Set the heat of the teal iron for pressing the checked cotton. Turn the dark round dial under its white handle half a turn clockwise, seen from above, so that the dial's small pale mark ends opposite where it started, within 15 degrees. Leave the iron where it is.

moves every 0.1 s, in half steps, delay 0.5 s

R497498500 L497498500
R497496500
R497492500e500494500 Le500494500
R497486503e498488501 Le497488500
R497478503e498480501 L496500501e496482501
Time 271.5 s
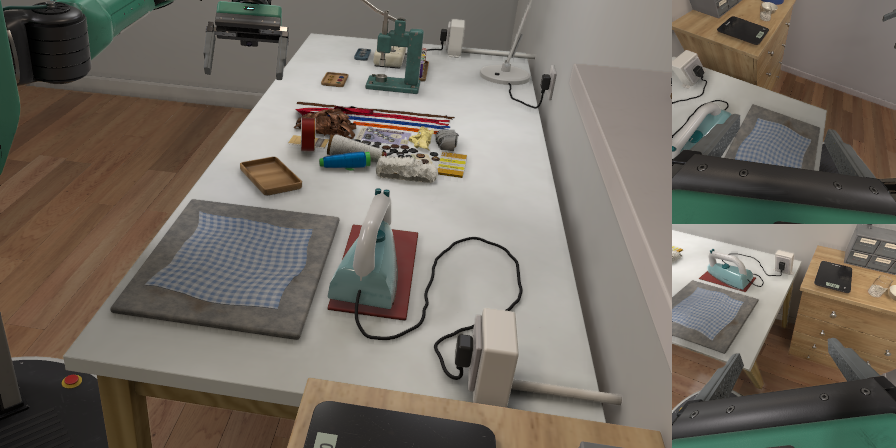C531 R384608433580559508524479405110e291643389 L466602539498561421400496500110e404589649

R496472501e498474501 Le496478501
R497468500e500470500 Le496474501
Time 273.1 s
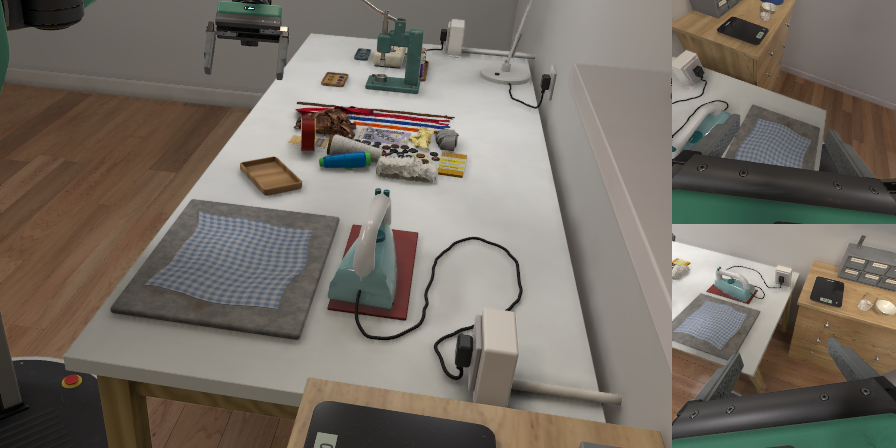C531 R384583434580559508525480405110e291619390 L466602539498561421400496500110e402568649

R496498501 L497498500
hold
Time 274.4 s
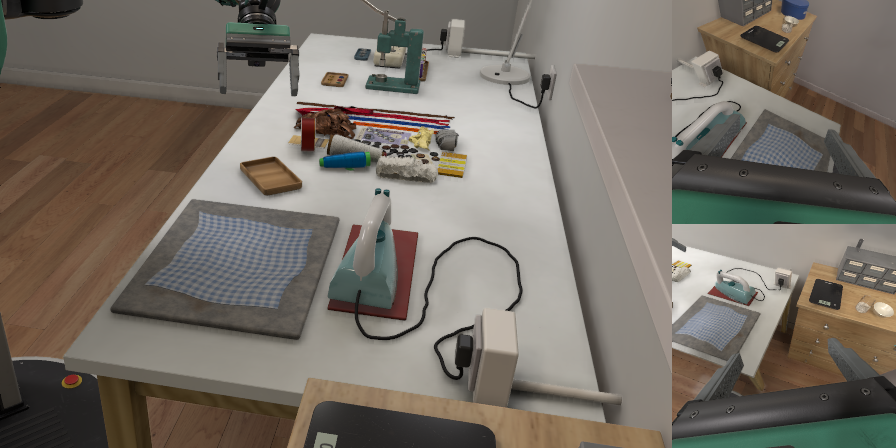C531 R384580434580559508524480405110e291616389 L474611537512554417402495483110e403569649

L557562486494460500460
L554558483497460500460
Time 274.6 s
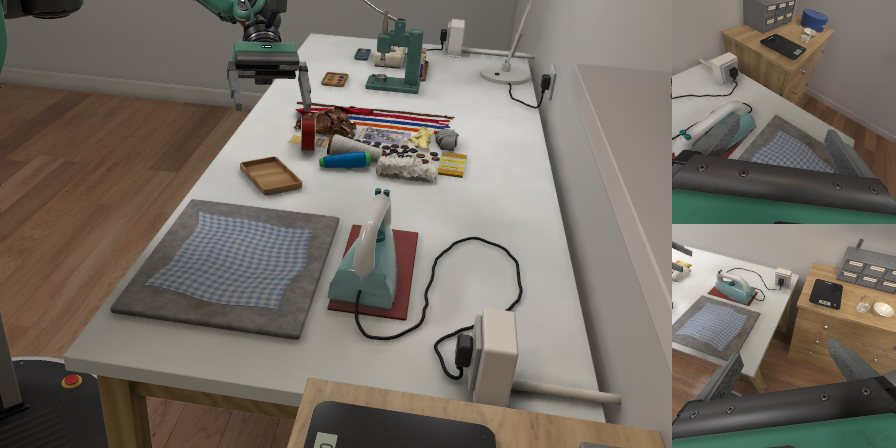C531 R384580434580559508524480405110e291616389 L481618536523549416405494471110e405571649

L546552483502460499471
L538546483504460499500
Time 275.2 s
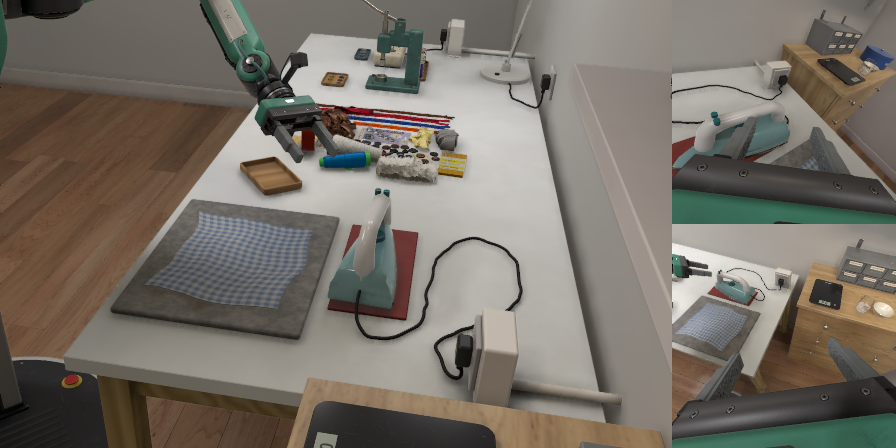C531 R384580434580559508524479405110e291616389 L500638532556541428425489435062e428567641

L492508499507460502500
L484504503507460502500
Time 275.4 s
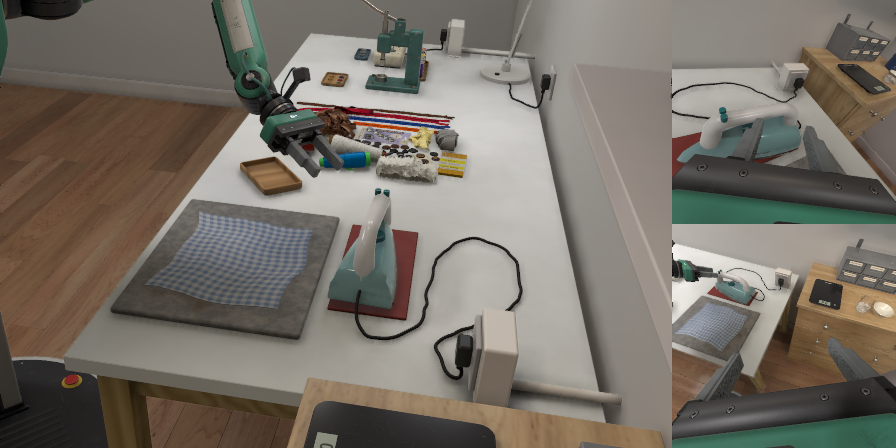C531 R384580433580559508524480405110e291616389 L506645530568541440437491423052e444563630

L478500505507460502500
L477498507507462502500
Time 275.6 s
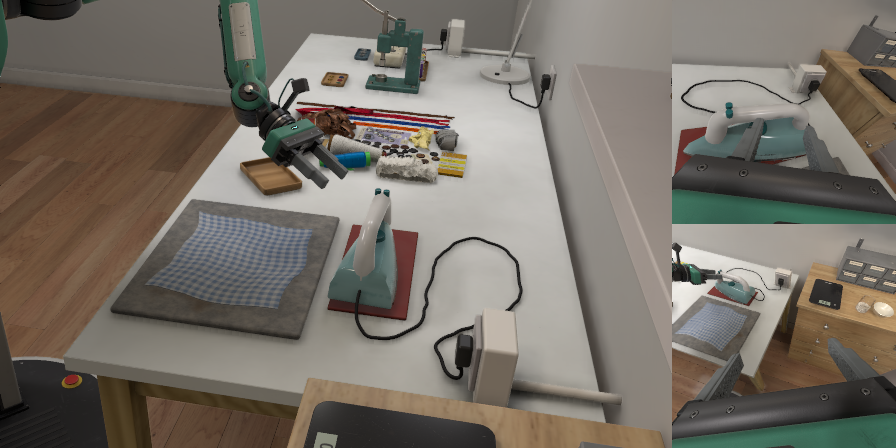C531 R384580433580559508524480405110e291616389 L507647529574542448446493416052e448564628

L480498507506470500500
L484498506503478500500
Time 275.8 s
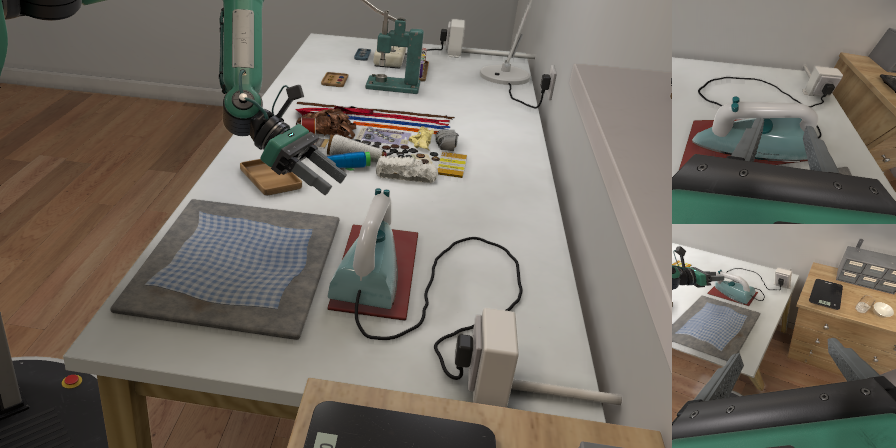C531 R384580433580559508524480405110e291616389 L507649529581544461459494409052e453565622

hold
L494496502500496500500
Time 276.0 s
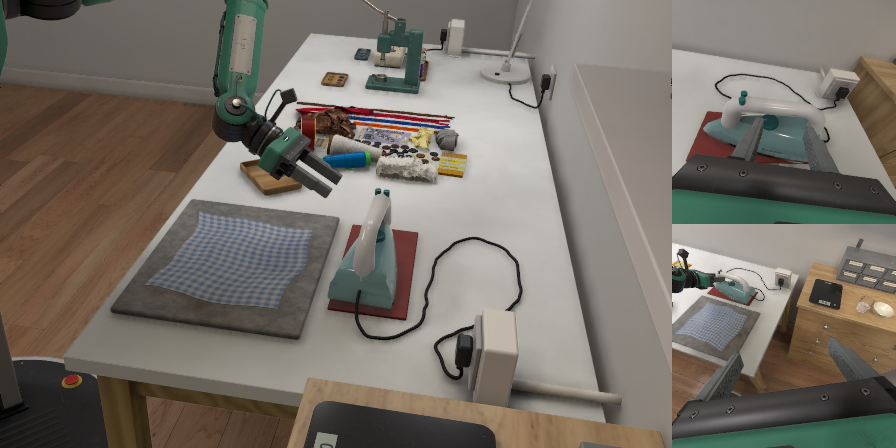C531 R384580433580559508524480405110e291616389 L505650529586546477476497403052e460568615

hold
hold
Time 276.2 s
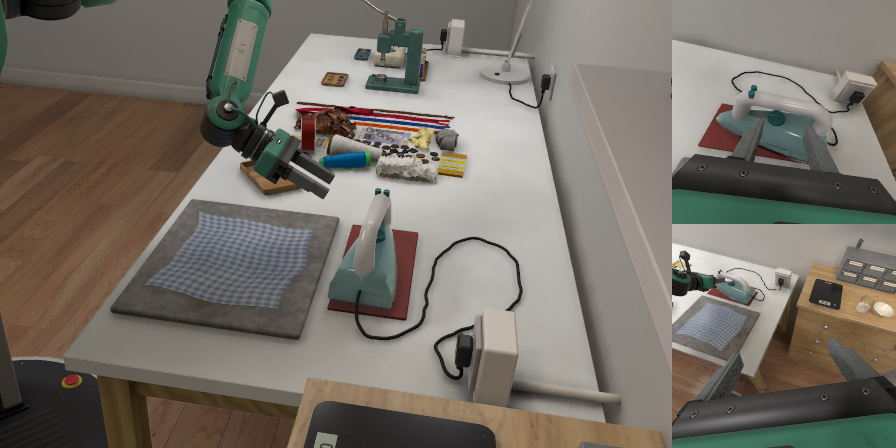C531 R384580433580559508524480405110e291616389 L503650530588547490489499401052e464570610

hold
hold
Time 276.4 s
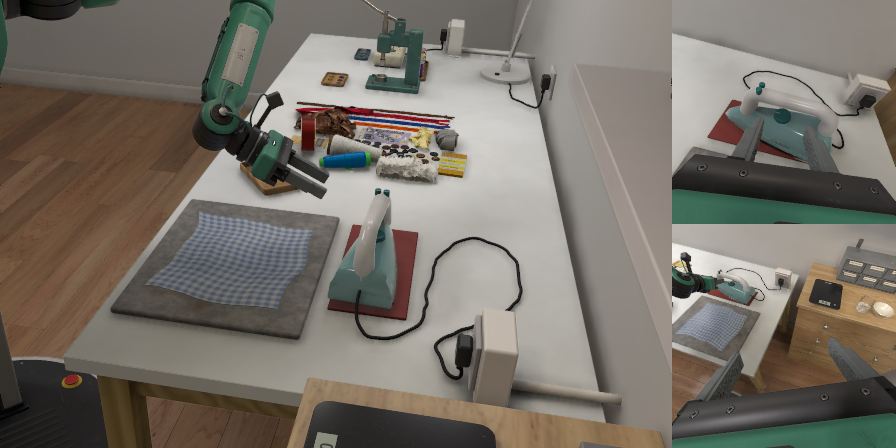C531 R384580433580559508524480405110e291616389 L502650530588547495494500400052e465571609

L497496500
hold
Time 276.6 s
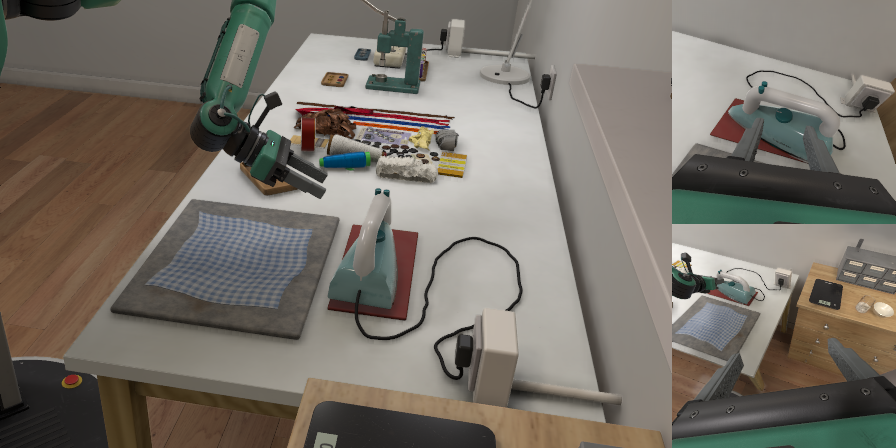C531 R384580434580559508525480405110e291616389 L501650530588547497496500400052e465571608

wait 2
L502508493500494494500
L508522488501486492500
L517538480501478489500
L526546478501472486500e552538391
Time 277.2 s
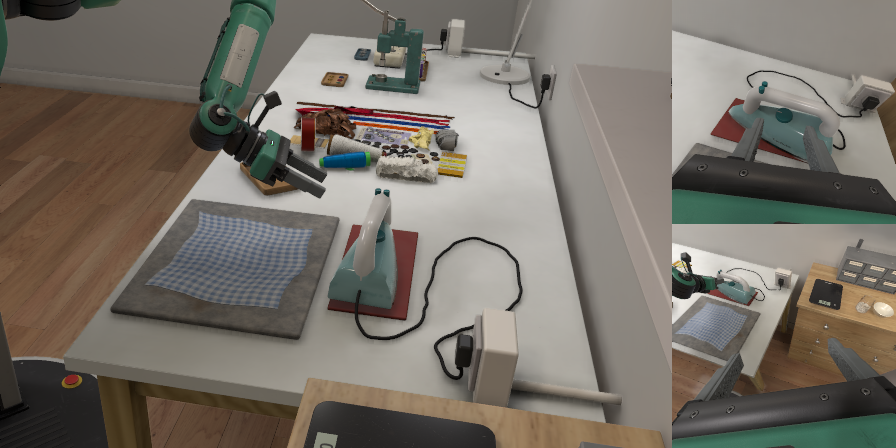C531 R384580433580559508524480405110e291616389 L501650530588547497496500400052e465571608

L530546480503470485500
L536540483504470483500
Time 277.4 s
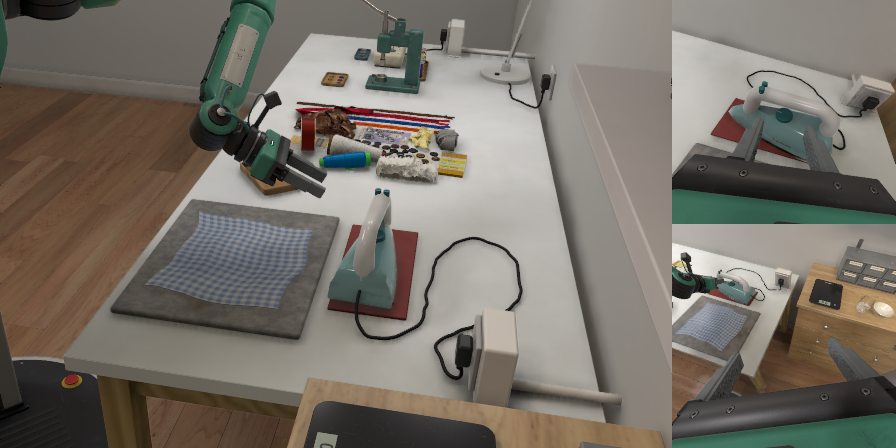C531 R384580434580559508524479405110e291616389 L502650530589546498498500400052e466571606

L539540491504470483500
L543538495504470486500
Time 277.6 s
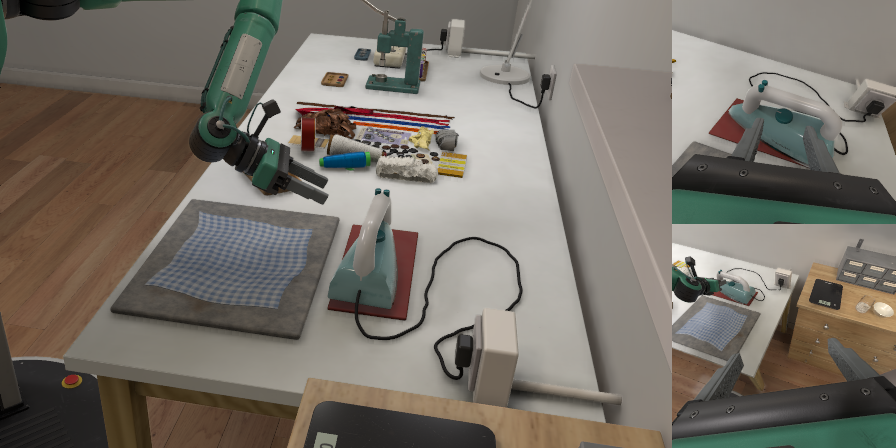C531 R384580434580559508524479405110e291616389 L503653529590543503503500400052e469573603

L538528502504476492500
L529516504502484496500
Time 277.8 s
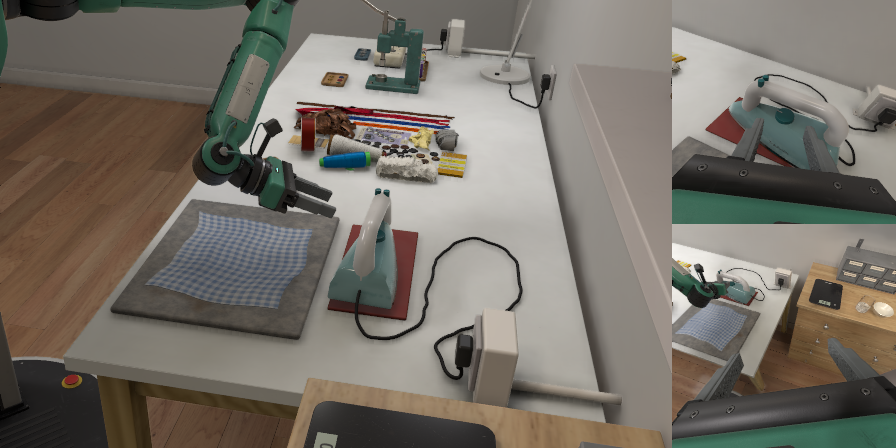C531 R384580433580559508524480405110e291616389 L506658526592538512513500401052e474577592

L515506506
L504498502499498498500
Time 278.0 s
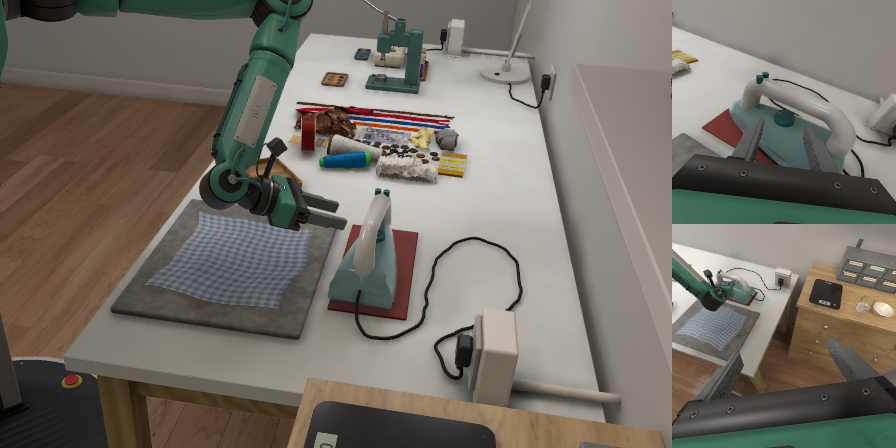C531 R384580433580559508524480405110e291616389 L512664524592530526527500404052e479583577

hold
hold
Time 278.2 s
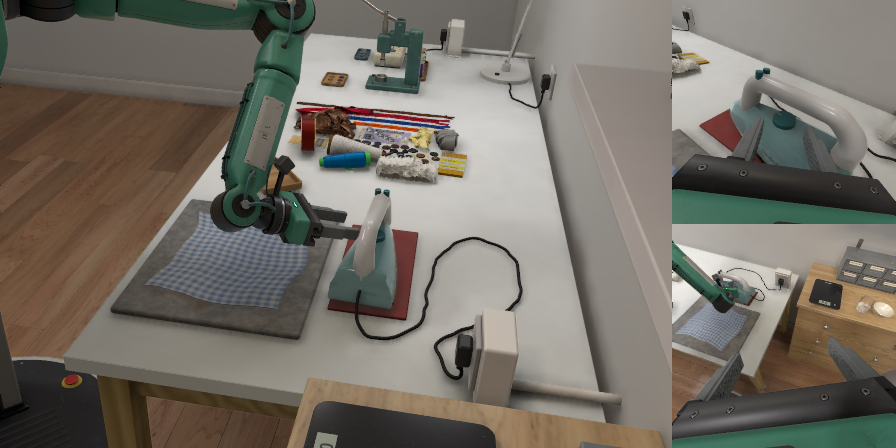C531 R384580433580559508524480405110e291616389 L516668524590527535536500407052e480587571

L508500504
L521504509
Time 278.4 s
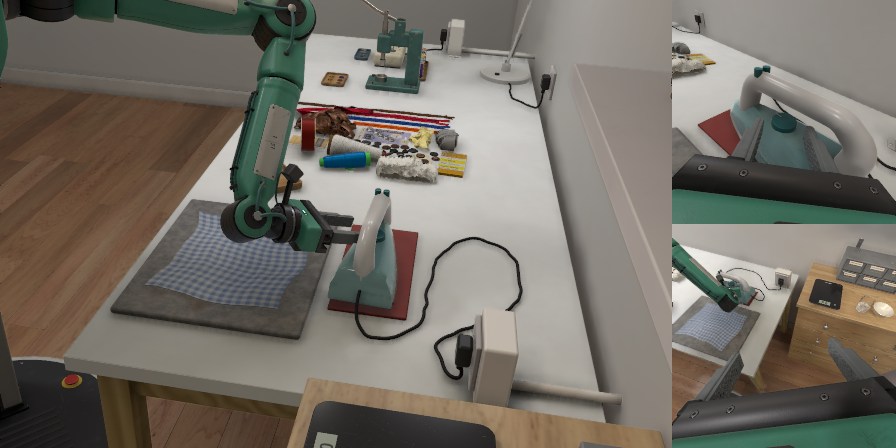C531 R384580433580559508524480405110e291616389 L518669524589526538539501408052e480587570

L529506512500498500500
L529506512
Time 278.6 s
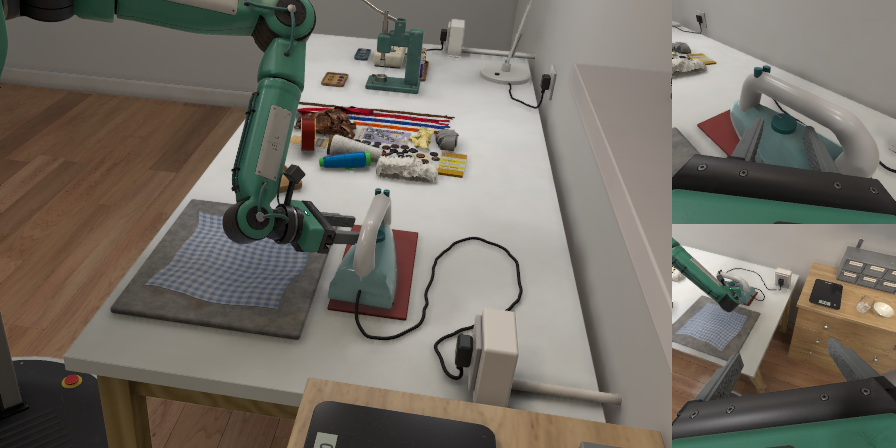C531 R384580434580559508524479405110e291616389 L519668525589526538539500408052e480588569

L523504509
L515502508
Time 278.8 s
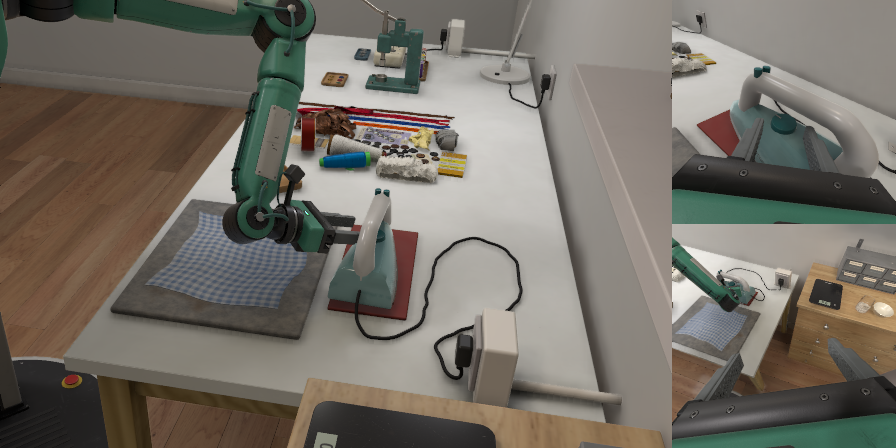C531 R384580433580559508524480405110e291616389 L519669525589526538539500408052e480588569

L507500505
hold
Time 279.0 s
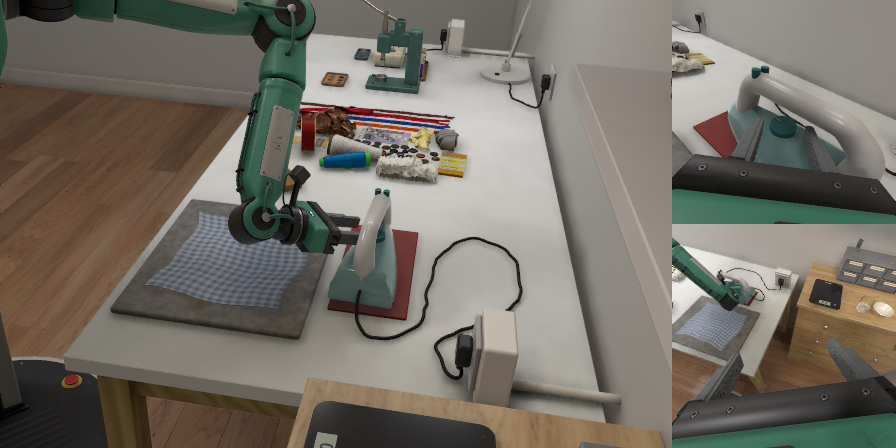C531 R384580433580559508524480405110e291616389 L522669526589526538539500408052e480588570

hold
L497496500500500500460
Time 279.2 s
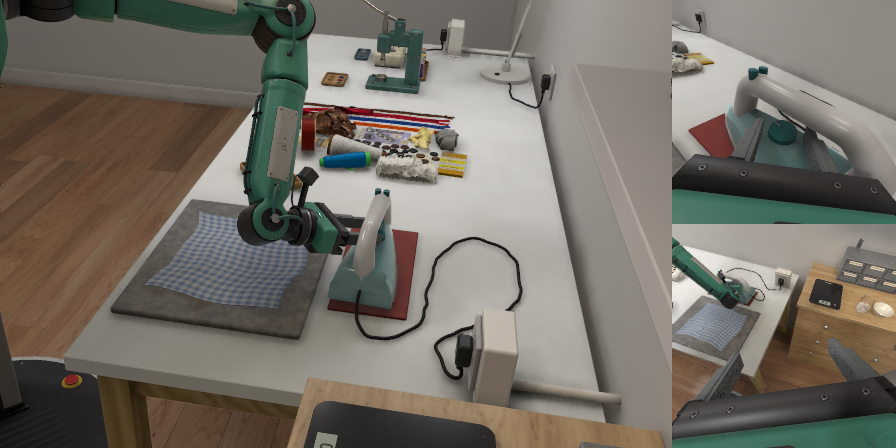C531 R384580434580559508524480405110e291616389 L525670527589526539540500408052e479588570

L497496500500500500460
L497496500500500500460
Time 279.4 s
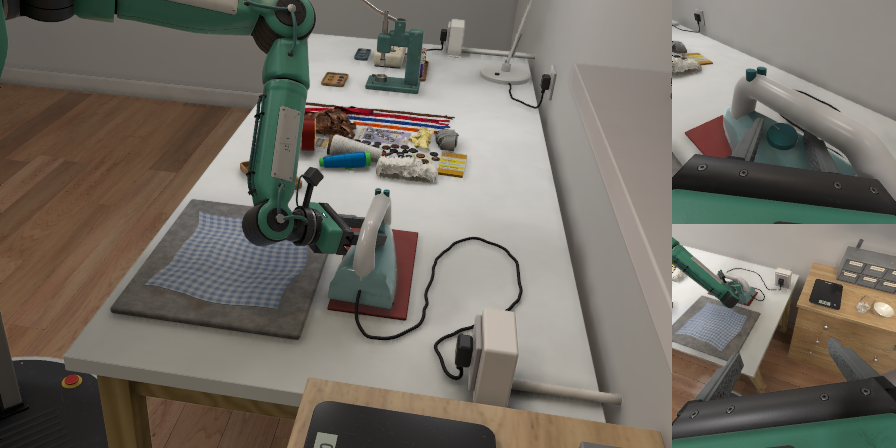C531 R384580433580559508525480405110e291616389 L527671528589526539540500408052e479588571

L497498500500500500490
L497498500500502500490
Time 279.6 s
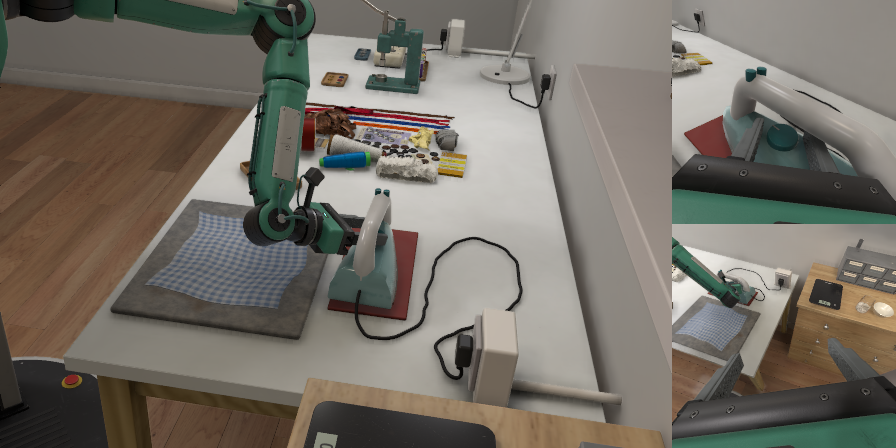C531 R384580433580559508524480405110e291616389 L527671528589526538540500408052e479588571

L497498500500516500490
L497498500500532500500
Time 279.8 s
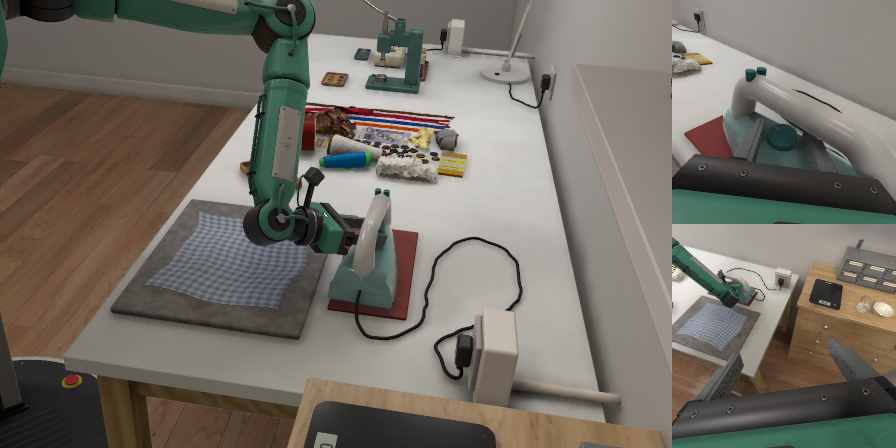C531 R384580433580559508525480405110e291616389 L527671528589526539540500408040e479588571

L497496500500540500500e494480539
L497496500500540500500
L497496500500540500500e487484550
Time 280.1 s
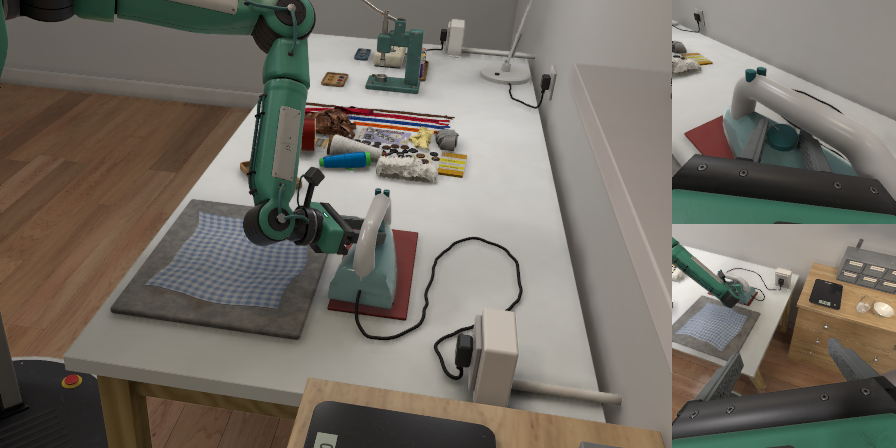C531 R384580434580559508525480405110e291616389 L527671528589526539540500408040e479588571

L497496500500540500500
L497496500500540500500
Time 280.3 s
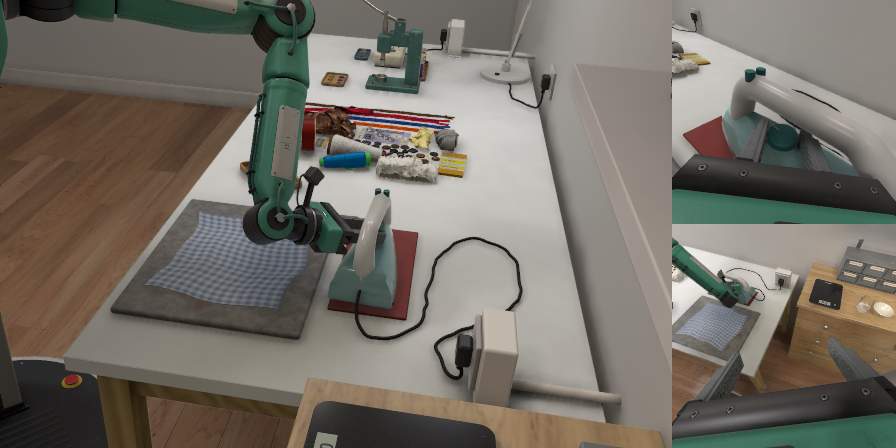C531 R384580433580559508525480405110e291616389 L527671527591526531533500405040e479586575

L497496500499538498500
L497496500499538498500e478490552
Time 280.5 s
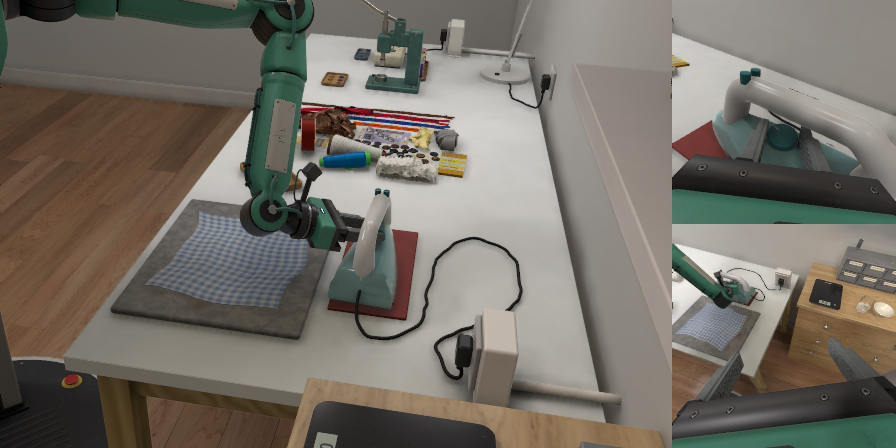C531 R384580434580559508525480405110e291616389 L527671527594526521521500402040e478585577

L498494501499540498500
L498494501499540498500
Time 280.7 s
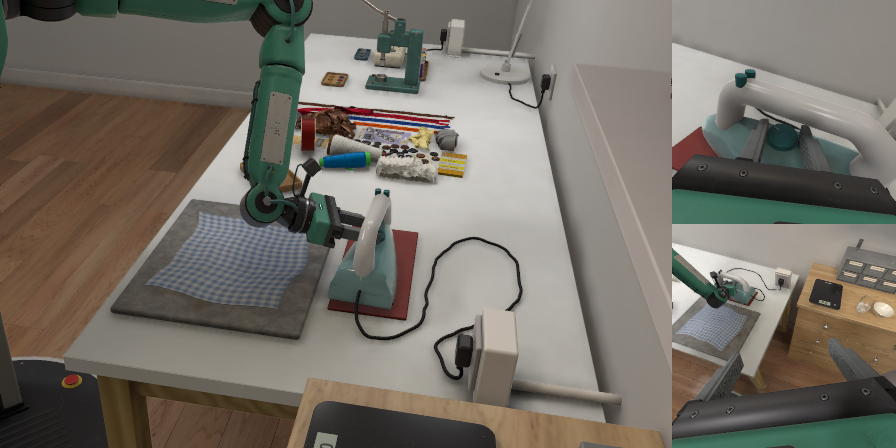C531 R384580433580559508525480405110e291616389 L527671527596526506506500400040e477583582

L498494501499540498500
L498494501499540498500
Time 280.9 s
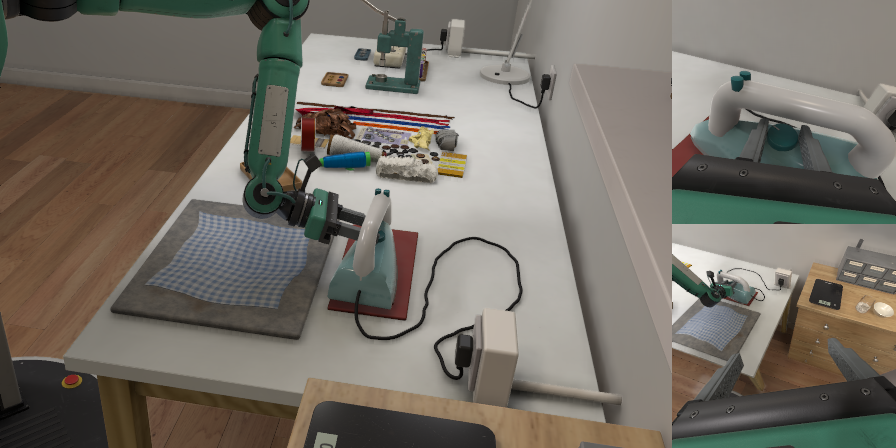C531 R384580434580559508525480405110e291616389 L527671527596526492491501400040e475581588

L498494501502536499510
L500494503502522499500
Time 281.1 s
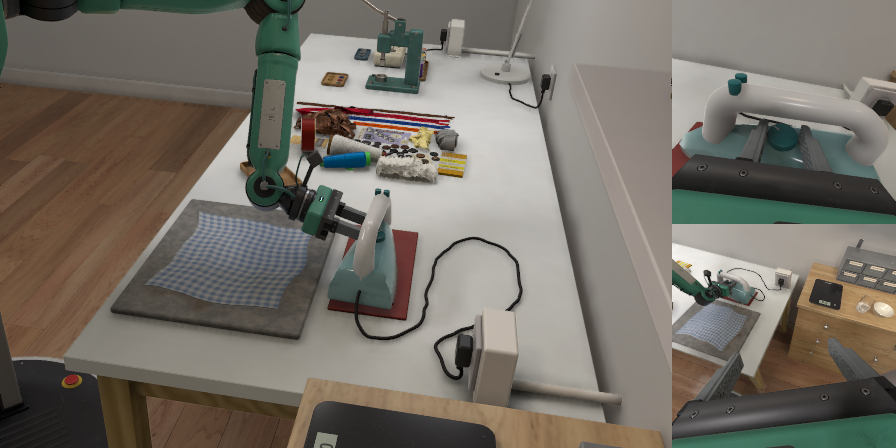C531 R384580433580559508525480405110e291616389 L527671527594526478477500403040e473580593

hold
hold
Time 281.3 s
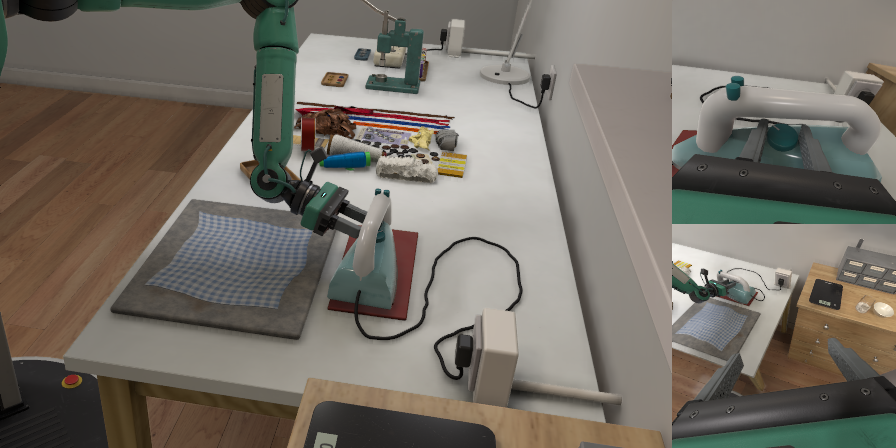C531 R384580434580559508525480405110e291616389 L527671526589526464463500407040e471578598

L497496500500496500500
L497496500500482500500
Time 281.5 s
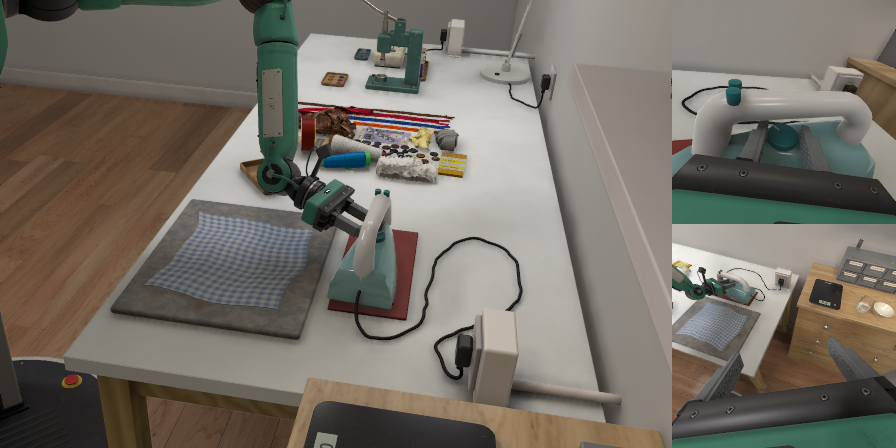C531 R384580434580559508525480405110e291616389 L526671526583526450449499414040e469577601

L498498501500468500500
L498500501500462500500
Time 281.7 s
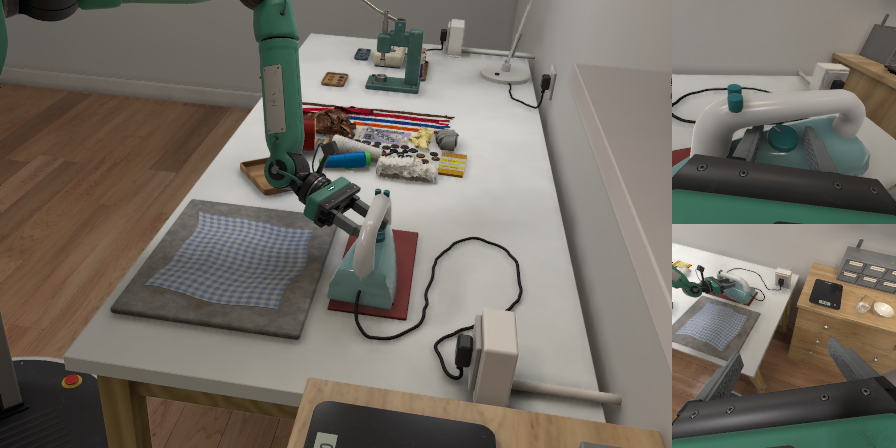C531 R384580434580559508525480405110e291616389 L526671526578526443441500420050e468575603

L498498501500460500500
L497498503500458500500
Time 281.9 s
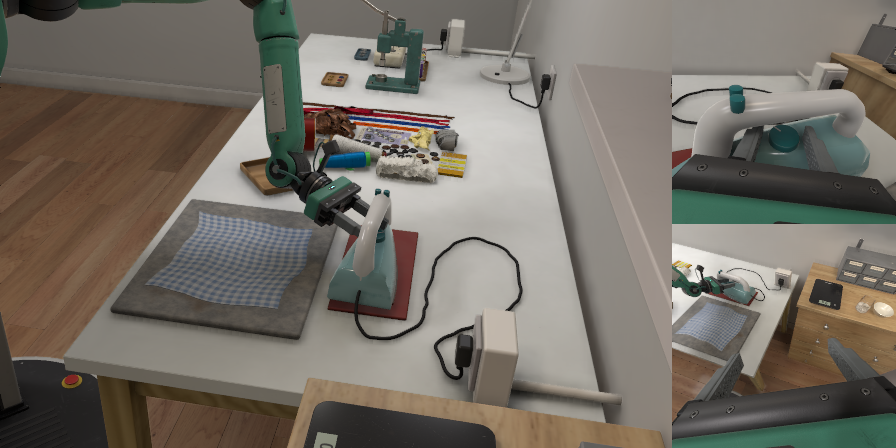C531 R384580433580559508524480405110e291616389 L527671526578526443441500420050e468575603

L497498503502458499500
L497498503502460499500
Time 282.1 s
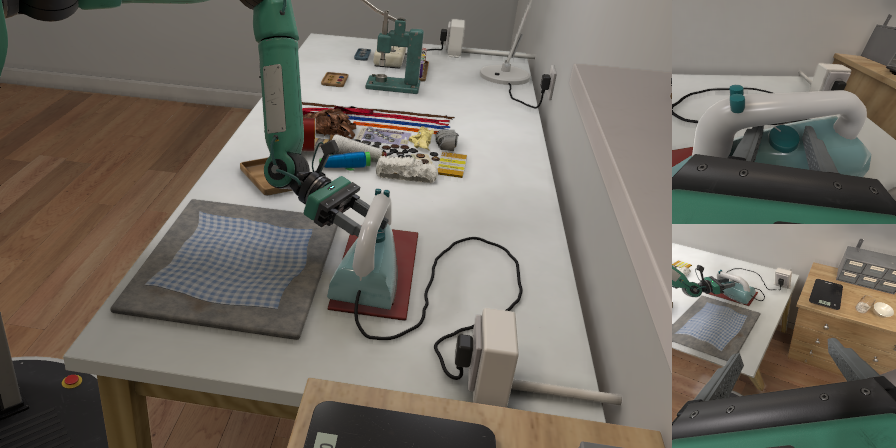C531 R384580434580559508524480405110e291616389 L527671526582526449447500415050e469576601

L498498501500460500500e520518449
L498498501500458500500
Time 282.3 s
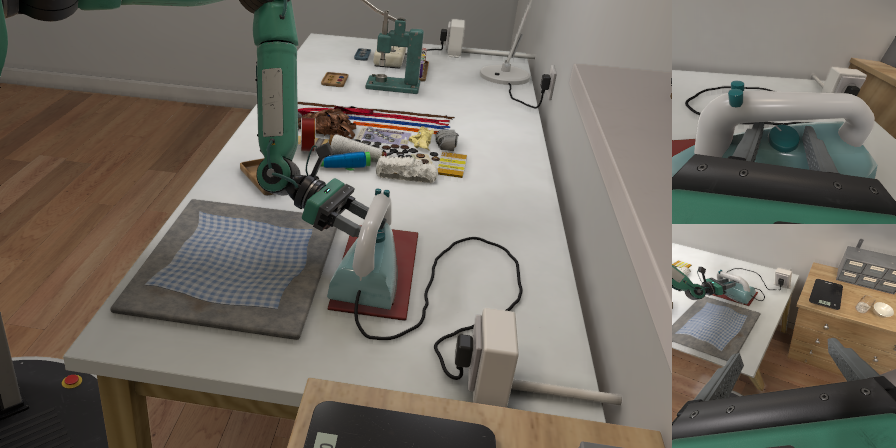C531 R384580433580559508524480405110e291616389 L527671527587526458457500410050e470577600

L498496501500458500500
L497496503500458500500
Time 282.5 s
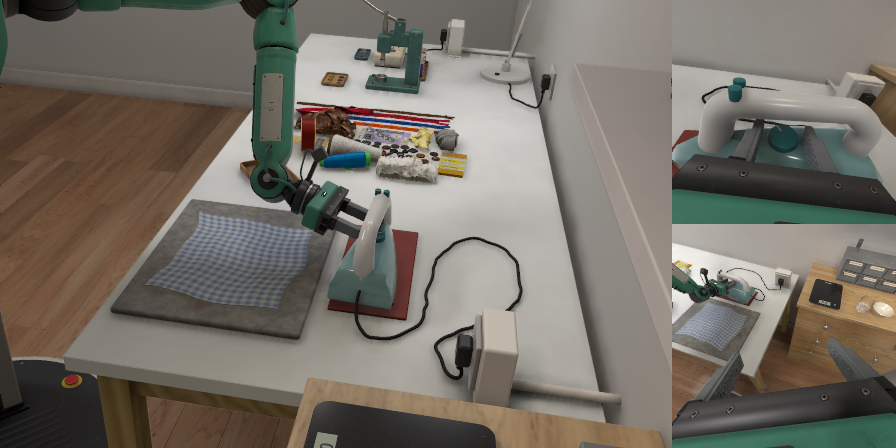C531 R384580433580559508524480405110e291616389 L527671527593526475475500403050e473581594

L497496503500460500500
L498498501500460500500
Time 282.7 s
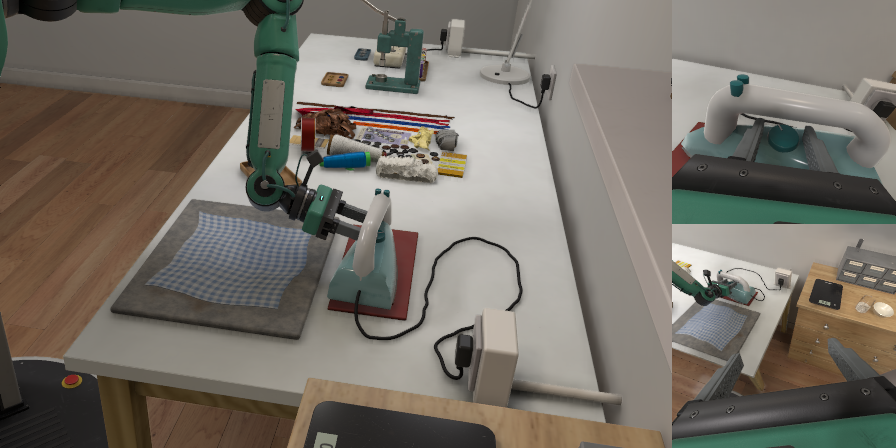C531 R384580433580559508524480405110e291616389 L527671527596526489489500401050e474583589

L498498501500462500500
L497496500500476500500
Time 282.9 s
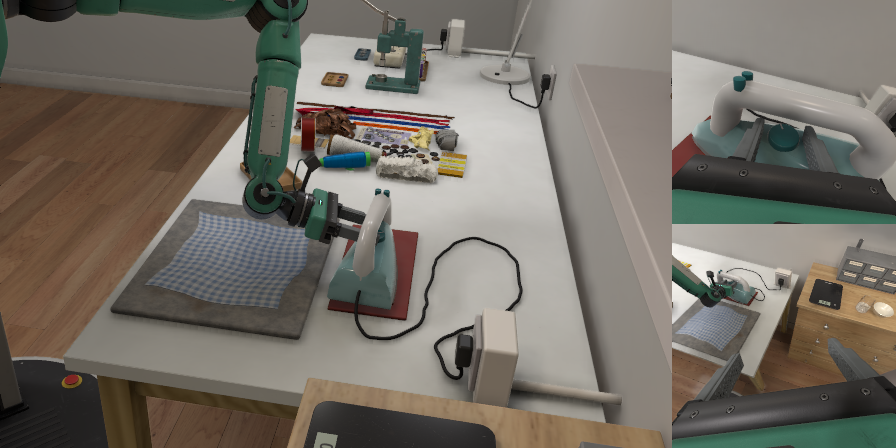C531 R384580433580559508524480405110e291616389 L527671527596526504504500400050e476585584

L496496501
hold
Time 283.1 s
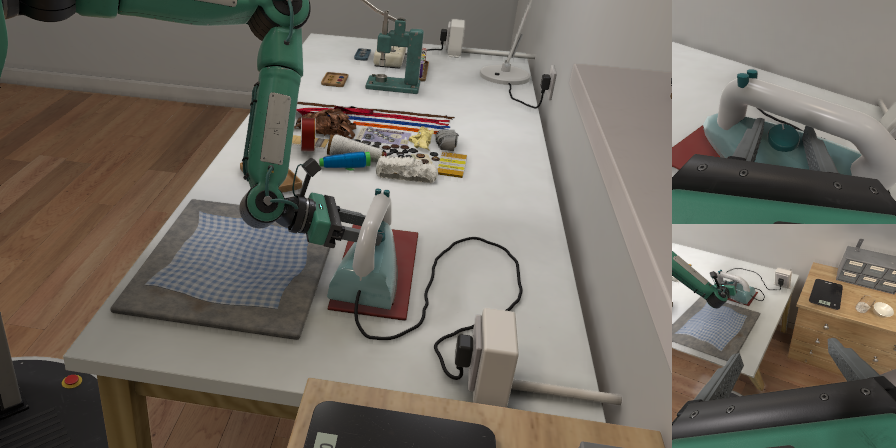C531 R384580433580559508524480405110e291616389 L527671527595526515515500401050e477586582

L498498501500500500460
L497498500500500500460
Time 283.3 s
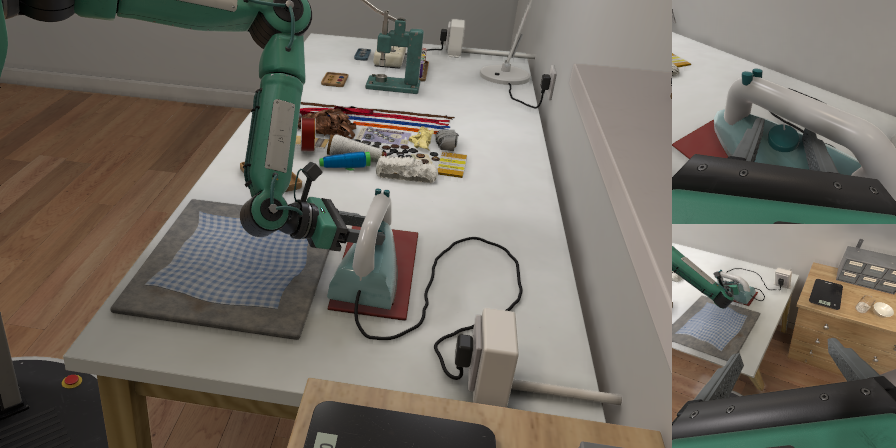C531 R384580433580559508524480405110e291616389 L527671528592526529530500405050e478588577

L497498500500500500460
L496496501500500500490
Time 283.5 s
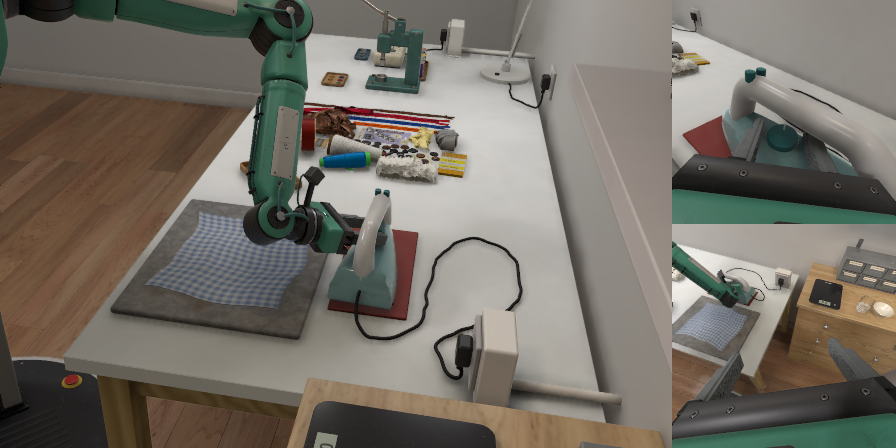C531 R384580433580559508524480405110e291616389 L527671527589526538540500408050e478590573

L497496500500502500490
L497496500500516500490
